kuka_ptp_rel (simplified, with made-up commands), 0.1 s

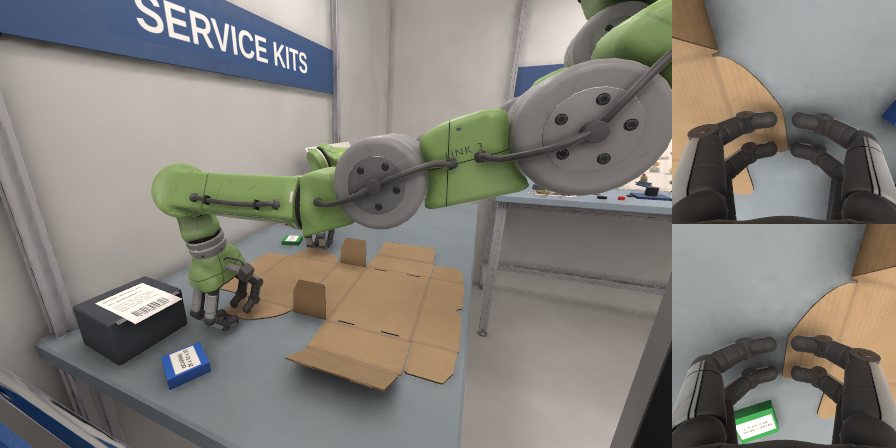R joints 3 43 15 33 154 115 39, 655 -179 865, -4 21 -98, -17 96 21, 14, tips 18 -15 131, 18 15 131, -18 15 130, -18 -15 131. L joints 3 41 19 29 154 114 41, 652 173 866, -5 -21 -98, 16 96 -21, 14, tips 18 15 131, 18 -15 131, -18 -15 131, -18 15 131. Torso joints 740. Base. Camera 266 547 1207, 40 -86 -31, -91 -42 -2

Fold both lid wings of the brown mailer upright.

R: PTP_REL {A1 -0.21, A2 0.91, A3 -1.11, A4 -0.67, A5 0.60, A6 -1.14, A7 0.39}
R: GRIP(13.4)
L: PTP_REL {A1 -0.08, A2 -0.20, A3 -0.35, A4 0.23, A5 0.16, A6 -0.69, A7 0.59}
